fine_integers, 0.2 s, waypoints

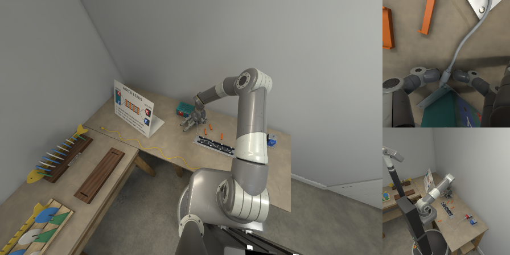R 594 204 804, -3 4 -100, -51 86 5, 24, tips 0 -24 157, 30 122 159, 0 23 160, -30 125 157. Base. Camera 8 167 1694, 52 8 -85, 15 -99 0
59435,20373,80354,8221,-30129,-741,2353,0,-2412,15682,3034,12207,15936,0,2271,15974,-3034,12469,15696,0,0,0

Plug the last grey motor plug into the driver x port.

59429,20406,80236,8215,-30129,-868,1562,0,-2076,15779,3034,12507,15635,0,1873,15974,-3034,12487,15732,-1,-1,0
